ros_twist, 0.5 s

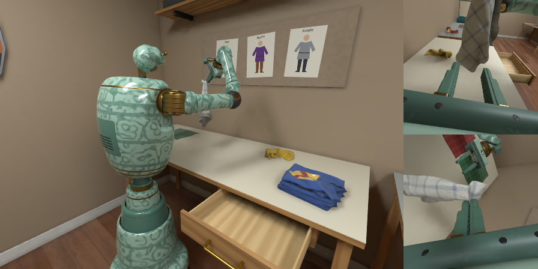R 498 -80 1296, 17 69 -70, 20 67 71, 1. L 506 106 1081, 0 -99 -10, -99 1 -12, 37. Base. Camera -503 -886 1320, 72 63 -29, 65 -76 -1

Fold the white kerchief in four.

right_twist: {linear: {x: -0.001, y: -0.001, z: 0.001}, angular: {x: 0.07, y: 0.28, z: -0.30}}
right_gripper: {position: 0.000}
left_twist: {linear: {x: -0.011, y: -0.015, z: -0.003}, angular: {x: 0.15, y: 0.06, z: 0.00}}
left_gripper: {position: 0.037}
cmd_vel: {linear: {x: 0.000, y: 0.000}, angular: {z: 0.000}}
